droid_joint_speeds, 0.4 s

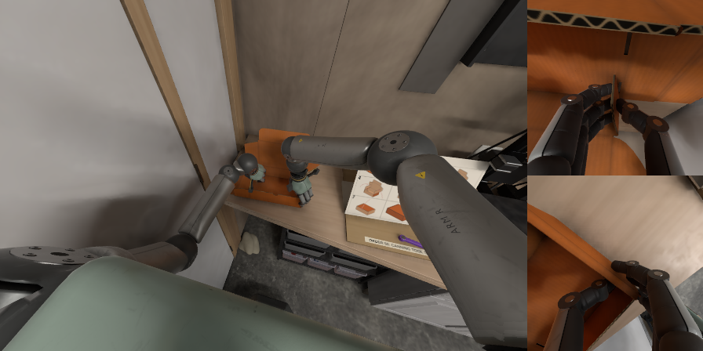R joints 91 -9 -129 59 -65 12 -66, 589 -26 52, 7 -20 -98, -68 -73 10, 12, tips 0 -6 139, 23 4 142, 0 24 146, -23 23 145. L joints 19 10 -11 89 -28 -75 -46, 658 200 47, 49 1 -87, -6 100 -2, 0, tips 0 8 144, 23 -10 147, 0 -6 147, -23 -3 144. Torso joints 919. Base. Camera 123 21 717, 62 17 -76, 26 -97 0

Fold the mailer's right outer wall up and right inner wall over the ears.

[0.01, 0.01, 0.01, 0.03, -0.01, -0.01, 0.01, 0.92, 0.000, -0.039, 0.022, 0.000, 0.006, 0.001, 0.000, 0.041, 0.011, 0.000, 0.038, 0.011, 0.00, 0.00, 0.00, 0.01, 0.00, 0.00, 0.00, 1.00, 0.000, 0.000, 0.000, 0.000, 0.000, 0.000, 0.000, 0.000, 0.000, 0.000, 0.000, 0.000, 0.000, 0.000, 0.000, 0.000]
